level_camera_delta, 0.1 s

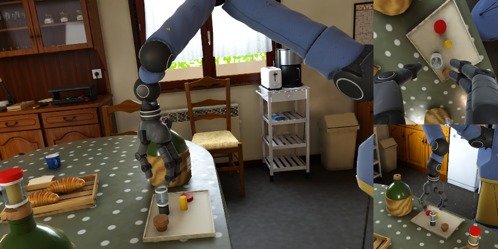R -123 378 881, 0 100 1, 79 0 -62, 63, tips 0 -43 176, 15 42 178, -15 43 178. Camera 518, -3 25 97, 100 10 0

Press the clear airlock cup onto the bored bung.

R500515500500500500491t500504500i500495500m500495500
